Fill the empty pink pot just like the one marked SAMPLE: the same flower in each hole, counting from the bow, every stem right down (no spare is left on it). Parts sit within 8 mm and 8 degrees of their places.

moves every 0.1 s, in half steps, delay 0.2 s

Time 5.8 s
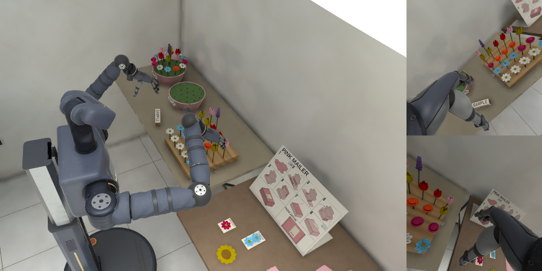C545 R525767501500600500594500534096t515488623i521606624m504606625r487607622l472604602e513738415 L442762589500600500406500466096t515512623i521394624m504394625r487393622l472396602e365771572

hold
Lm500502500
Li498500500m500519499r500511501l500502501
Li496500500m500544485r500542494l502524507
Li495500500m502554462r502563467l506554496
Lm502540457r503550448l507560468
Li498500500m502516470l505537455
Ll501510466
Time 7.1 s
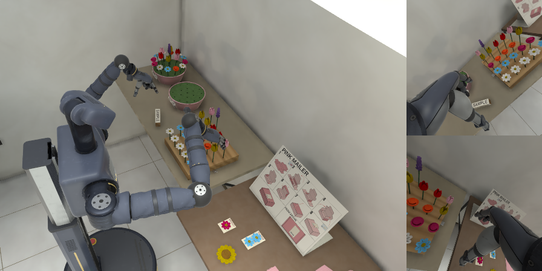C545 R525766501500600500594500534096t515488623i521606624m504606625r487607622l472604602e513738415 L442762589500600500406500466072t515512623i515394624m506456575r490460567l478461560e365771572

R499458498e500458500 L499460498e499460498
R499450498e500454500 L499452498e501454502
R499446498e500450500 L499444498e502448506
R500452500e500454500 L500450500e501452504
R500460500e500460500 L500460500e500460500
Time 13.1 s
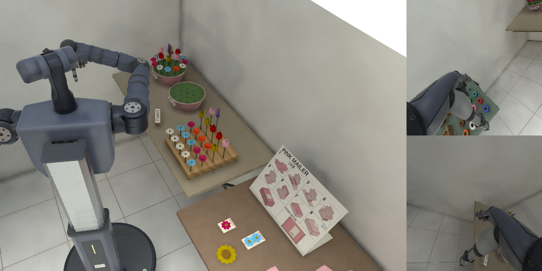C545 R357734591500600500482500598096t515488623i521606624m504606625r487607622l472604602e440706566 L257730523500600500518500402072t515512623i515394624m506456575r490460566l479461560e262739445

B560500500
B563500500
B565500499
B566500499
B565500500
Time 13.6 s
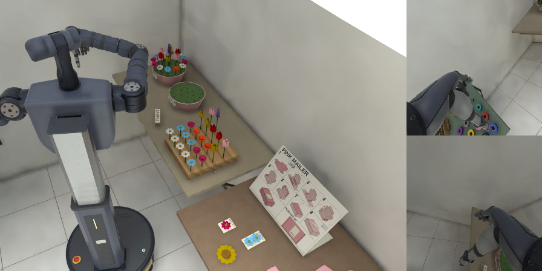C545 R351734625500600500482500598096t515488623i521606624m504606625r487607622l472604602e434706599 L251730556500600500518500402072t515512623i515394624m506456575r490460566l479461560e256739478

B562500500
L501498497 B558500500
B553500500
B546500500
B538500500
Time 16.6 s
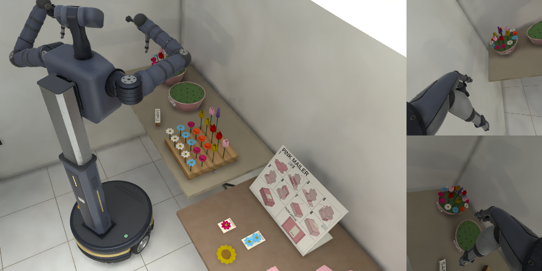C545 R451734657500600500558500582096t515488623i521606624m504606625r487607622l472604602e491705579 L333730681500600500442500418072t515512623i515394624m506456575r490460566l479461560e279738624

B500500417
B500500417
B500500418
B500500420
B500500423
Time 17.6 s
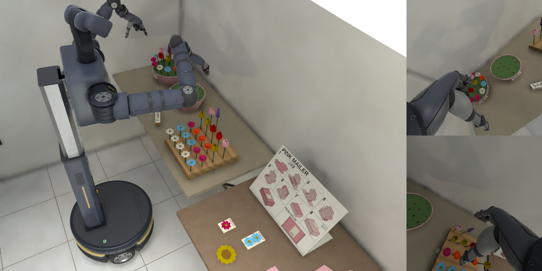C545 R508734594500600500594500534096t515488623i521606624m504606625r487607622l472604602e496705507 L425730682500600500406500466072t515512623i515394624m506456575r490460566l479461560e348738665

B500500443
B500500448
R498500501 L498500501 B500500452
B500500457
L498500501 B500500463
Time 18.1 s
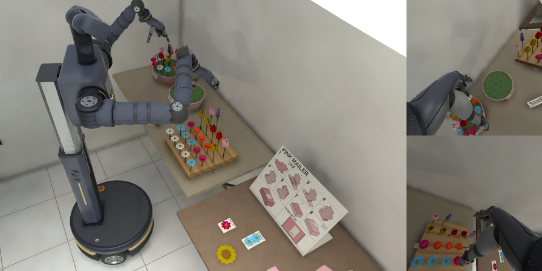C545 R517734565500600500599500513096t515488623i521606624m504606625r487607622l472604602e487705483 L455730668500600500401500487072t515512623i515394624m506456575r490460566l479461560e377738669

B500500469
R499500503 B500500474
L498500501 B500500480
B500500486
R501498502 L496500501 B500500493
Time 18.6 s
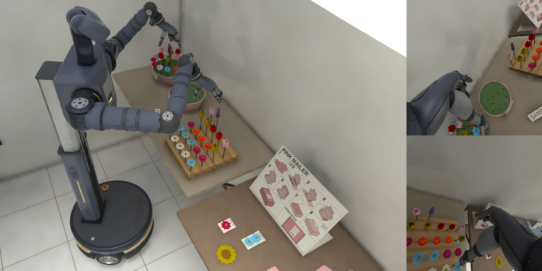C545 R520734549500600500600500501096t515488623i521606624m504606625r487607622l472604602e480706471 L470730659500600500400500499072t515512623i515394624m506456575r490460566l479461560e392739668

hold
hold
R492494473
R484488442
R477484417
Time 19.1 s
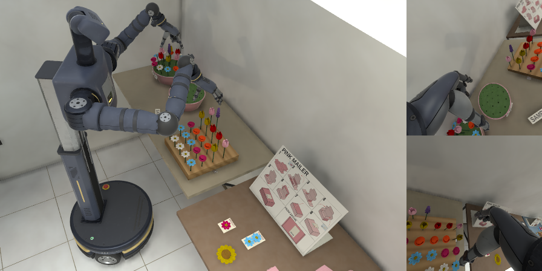C545 R519734545500600500600500500096t515488623i521606624m504606625r487607622l472604602e479705468 L471730658500600500400500500072t515512623i515394624m506456575r490460566l479461560e394739668

R473480403
R470480400
R467478403e465504415
R465478404
R465480402
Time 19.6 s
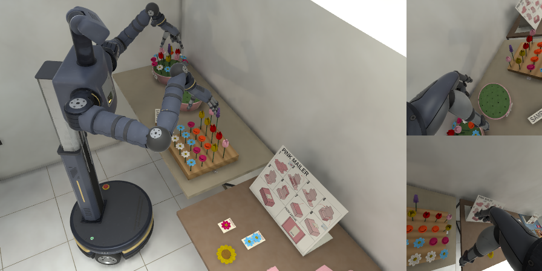C545 R512728520501600500600499500096t515488623i521606624m504606625r487607622l472604602e472705444 L471730658500600500400500500072t515512623i515394624m506456575r490460566l479461560e393739668

R463480398
R461478399
R460478402
R459478404 L500500500
R457480405
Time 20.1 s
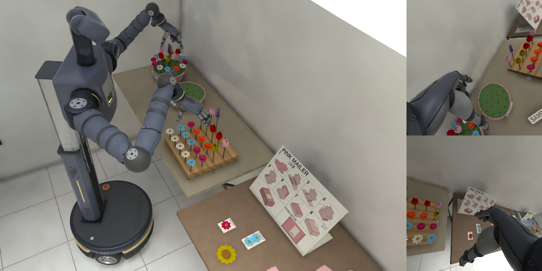C545 R502723492501600500600499500096t515488623i521606624m504606625r487607622l472604602e455705420 L471730658500600500400500500072t515512623i515394624m506456575r490460566l479461560e393739668

R455480406
R453478407
R453478407
R452480409
R450480410 L500500500
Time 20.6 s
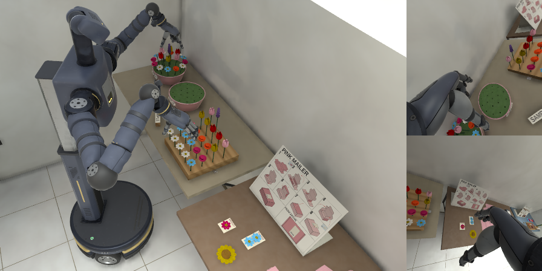C545 R489717466500600500600500500096t515488623i521606624m504606625r487607622l472604602e428705403 L471730658500600500400500500072t515512623i515394624m506456575r490460566l479461560e393739668

R448478411
R446478409
R446478409
R445480412
R447480418
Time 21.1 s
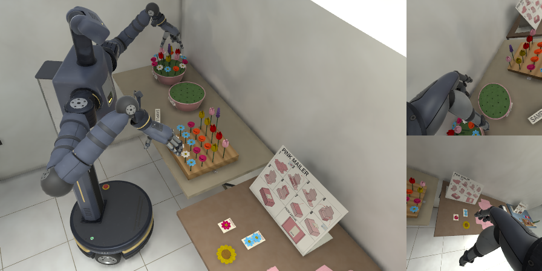C545 R475711440500600500600500500096t515488623i521606624m504606625r487607622l472604602e396703397 L471730658500600500400500500072t515512623i515394624m506456575r490460566l479461560e393739668

R450482425e429506510
R459484439e448510509
R469490454
R484496474
R495498493
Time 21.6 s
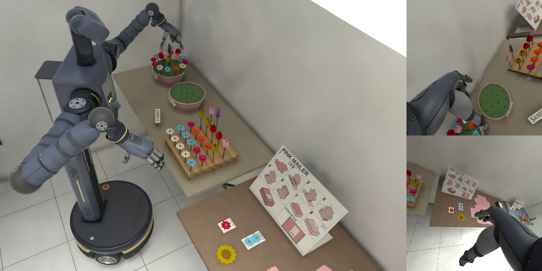C545 R462706421500600500600500500096t515488623i521606624m504606625r487607622l472604602e377704399 L471730658500600500400500500072t515512623i515394624m506456575r490460566l479461560e393739668

hold
hold
hold
hold
hold
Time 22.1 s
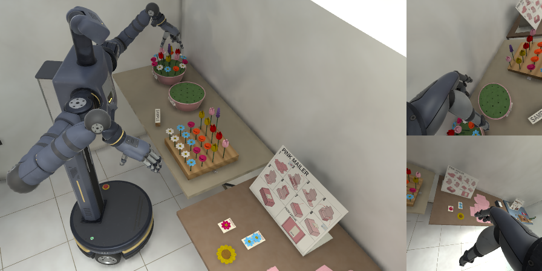C545 R462706420500600500600500500096t515488623i521606624m504606625r487607622l472604602e376704400 L471730658500600500400500500072t515512623i515394624m506456575r490460566l479461560e393739668

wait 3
Le507506497
Le517514494
Le521518492
L501498497t500495501i500505501e519512495
L506488487t500488502i500511502e516494502
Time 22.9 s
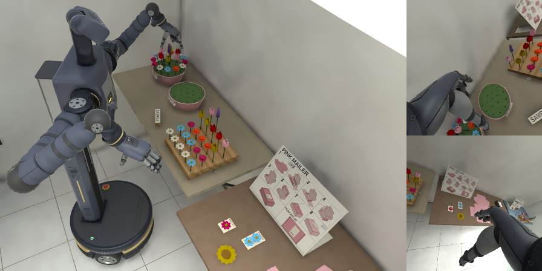C545 R462706421500600500600500500096t515488623i521606624m504606625r487607622l472604602e376704400 L471730658500600500400500500072t515512623i515394624m506456575r490460566l479461560e396741667

L513486473t500488501i500512501
L522500451t500488500i500513500
L530522433500498500500t500490500i500511500
L536536422t500499500i500502500
L537544419500498500500t500488500i500512500m500500498r500499498l500500498
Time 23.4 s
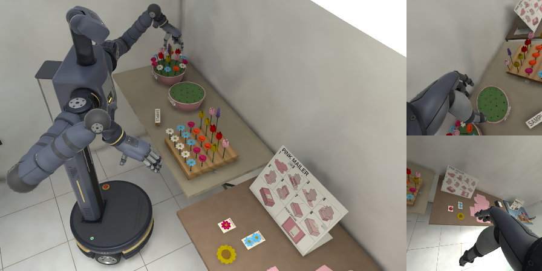C545 R462706421500600500600500500096t515488623i521606624m504606625r487607622l472604602e376704400 L476730648500600500400500499046t515495625i515413625m506456575r490460566l479461560e400738669

L537550419499498498500t500496500i500503500m500500499r500499500l501500500
L535552424499498498500r500500501
L529544437499498498500m500500501l500500501
L524536450
L521536455497498499500e522470507
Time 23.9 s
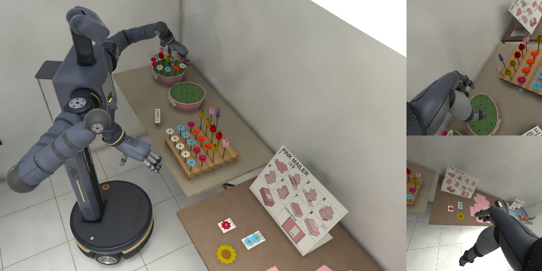C545 R462706421500600500600500500096t515488623i521606624m504606625r487607622l472604602e376704400 L486743627499600501400499498038t515490625i515417626m506456574r490460566l479461560e403726672

L526546449497496499500e550542485
L533558436e572594464
L537566428e573596450
L533570430500498500500
L528572434
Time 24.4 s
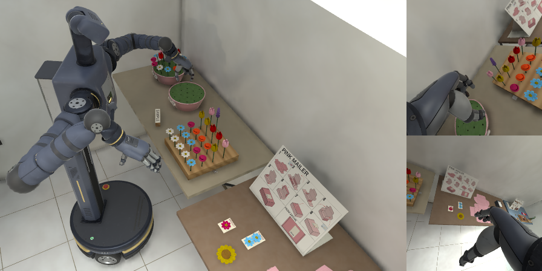C545 R462706421500600500600500500096t515488623i521606624m504606625r487607622l472604602e376704399 L493758611499600500400499496039t515490625i515417625m506456574r490460566l478461560e418737666

L526576439501496497500
L525580443
L523584448500498500500
L520588458500498500500
L517592466499498498500
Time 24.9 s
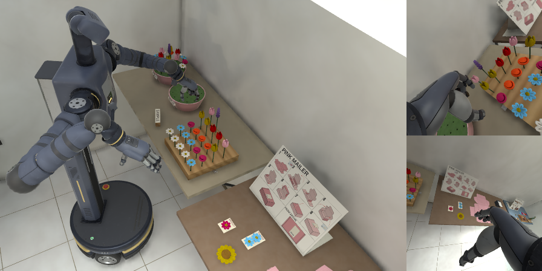C545 R462706420500600500600500500096t515488623i521606624m504606625r487607622l472604602e376704400 L501779594499600500400499493039t515490625i515417625m506456574r490460566l478461560e427755652

L510588477499498498500
L504578488
L500560496
L500544500
L501526502
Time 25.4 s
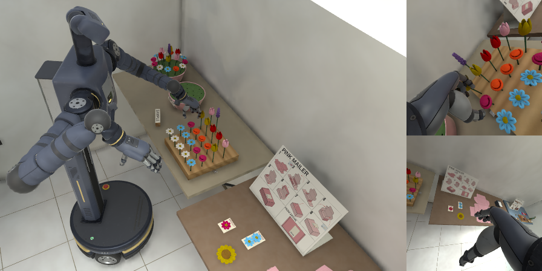C545 R462706420500600500600500500096t515488623i521606624m504606625r487607622l472604602e376704400 L504802588500600500400500492039t515490625i515417625m506456574r490460566l478461560e424764645

hold
hold
hold
hold
L498528501t500495500i500505500
L497554499
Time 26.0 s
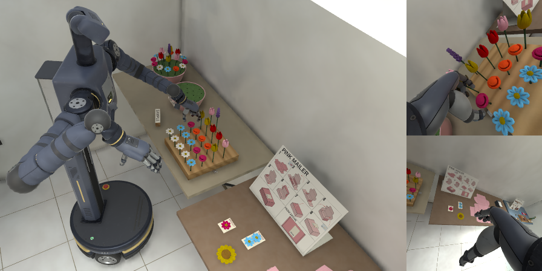C545 R462706420500600500600500500096t515488623i521606624m504606625r487607622l472604602e376704400 L504805588500600500400500492039t515490625i515417625m506456574r490460566l478461560e423765645

L497540499i500505500
Lt500496500i500505500
Li500505500
Lt500496500i500505500
Lt500496500i500505500
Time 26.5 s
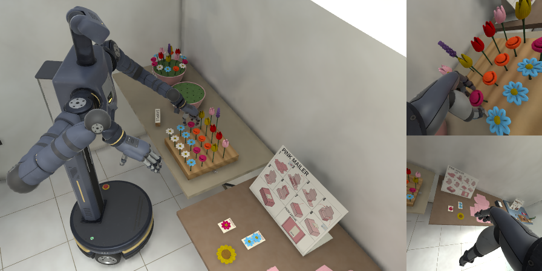C545 R462706420500600500600500500096t515488623i521606624m504606625r487607622l472604602e376704400 L504812588500600500400500492028t515484625i516425626m506456574r490460566l478461560e421767643

Lt500495500i500505500
Lt500499500i500502500
Lt500494499i500506499m500500499r500500499l500500499
Lt500490498i500510498m500500497r500500497l501500497
Lt500488497i501512497
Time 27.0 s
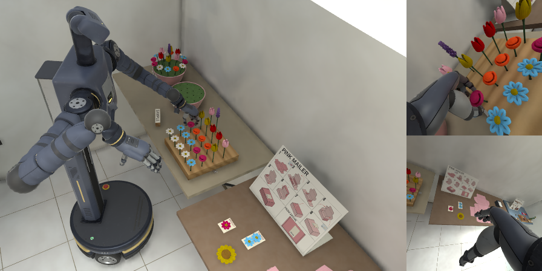C545 R462706420500600500600500500096t515488623i521606624m504606625r487607622l472604602e376704400 L504812588500600500400500492024t515481625i515428626m506456574r490460566l478461560e421767643

L500498500m500500497r500500497l501499497
L500482500t501487498i502513497m500500497r500500497l501500497e508492505
L500464500m500500497r500500497l500500498e512488510
L500454500m500500497r500500497l500500498e514488508
L498448501e514486508
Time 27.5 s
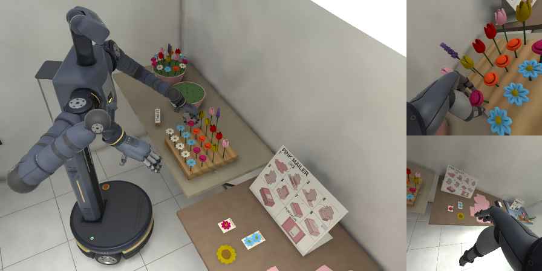C545 R462706421500600500600500500096t515488623i521606624m504606625r487607622l472604602e376704399 L504808588500600500400500492023t515480624i515429625m506456569r490460561l479461555e422766645

L495444508502502499500m500500497r500499497l500499498
L487438522504506499500
L473436542505512496500t500487498m500500497l500499498
L462440562506518493500r499499498
L452450576506520493500
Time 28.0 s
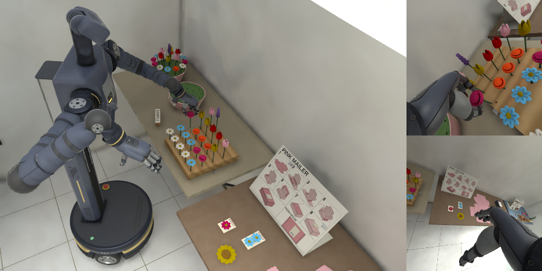C545 R462706420500600500600500500096t515488623i521606624m504606625r487607622l472604602e376704399 L500792593502600503400503497023t515480624i515429625m506456565r491459558l479460552e422758652

L447460580506520493500m500499499r499499499l500499499
L450470577507518495500
L455478573507516495500r500498499
L461482566506516493500
L463484559506516493500e483300513
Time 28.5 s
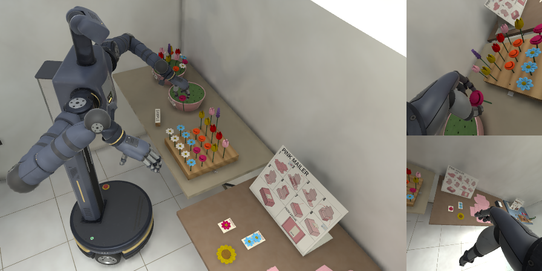C545 R462706421500600500600500500096t515488623i521606624m504606625r487607622l472604602e376704399 L487782615510599508401509515023t515480625i515429625m506455563r490458556l478458551e403724673

L463488559505514496500e486336491
L459490572507516495500
L451492585509518495500
R499498503 L447496591506518493500
L447504591506518493500
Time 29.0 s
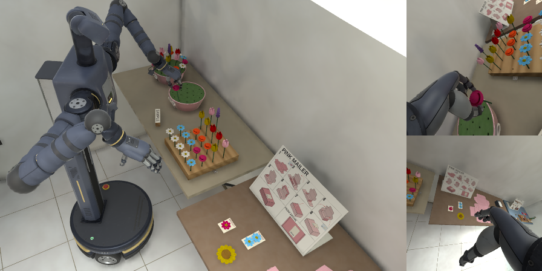C545 R462706420500600500600500500096t515488623i521606624m504606625r487607622l472604602e376704399 L476778634517598513406513531023t515480625i515429625m506455563r490457556l478458551e395682671

L455520579507516495500
L471536563506510498500
L488542541502506499500
L503540518
L506528504
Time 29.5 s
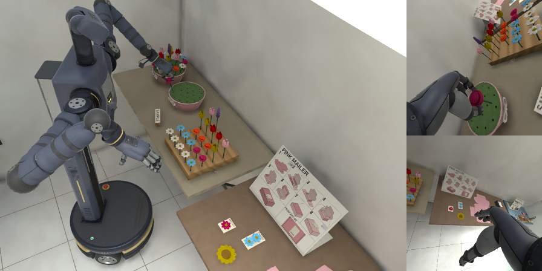C545 R462706421500600500600500500096t515488623i521606624m504606625r487607622l472604602e376704399 L466784653523596514411515543023t515480625i515429625m506455563r490457556l478458551e378687670

L503512501
L500500500
R497500499
hold
hold
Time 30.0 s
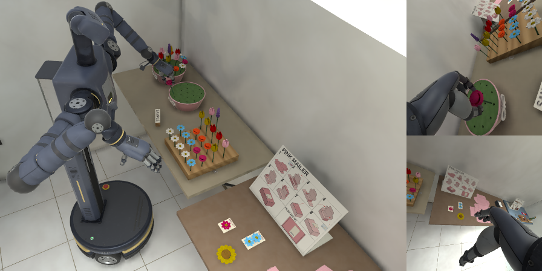C545 R462706421500600500600500500096t515488623i521606624m504606625r487607622l472604602e376704400 L467788654523596514411515543023t515480625i515429625m506455563r490457556l478458551e379691671

hold
L503510501501500502500
L505520502501500504500
L505520502
L505516502
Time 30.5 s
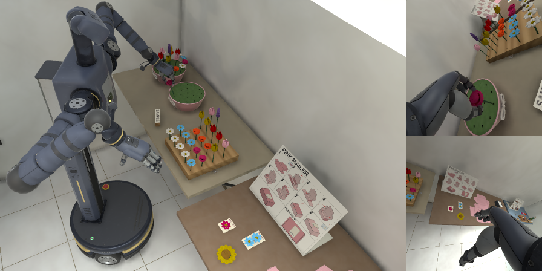C545 R462706421500600500600500500096t515488623i521606624m504606625r487607622l472604602e376704400 L468790654522596515411514543023t515480625i515429625m506455563r490457556l478458551e381692671

L503512503
L503512501
L503512501
L503514503
L506520504
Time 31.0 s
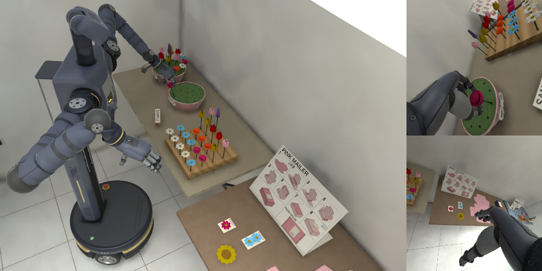C545 R462706421500600500600500500096t515488623i521606624m504606625r487607622l472604602e376704400 L469794655522597515411513543023t515480625i515429625m506455563r490457556l478458551e382695672

L508526503
L508528505
L506528504
L505524502t502487498
L505518502
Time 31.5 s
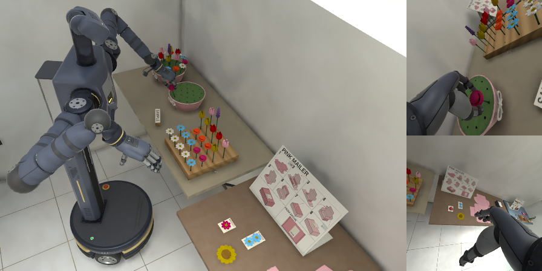C545 R462706421500600500600500500096t515488623i521606624m504606625r487607622l472604602e376704400 L471801656522597515411513543023t515480625i515429625m506455563r490457556l478458551e384702673

hold
L500502500
hold
hold
Lt500490498i501509498
Lt500497500i500503500
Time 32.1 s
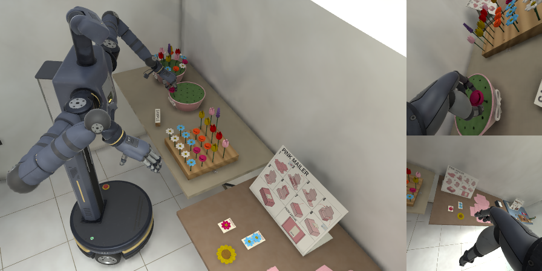C545 R462706421500600500600500500096t515488623i521606624m504606625r487607622l472604602e376704399 L471804656522596515411513543024t516481625i515428626m506455563r490457556l478458551e385704674

Lt500501500i500499500
Lt500502500i500498500
Lt500503500i500497500
Lt500504500i500496500
Lt500511500i500488500m500501505r500502504l500502504
Lt499508500m500502507l500501503
Lm500502508r500502507l501502506
Lm500500506r500500504l501500503
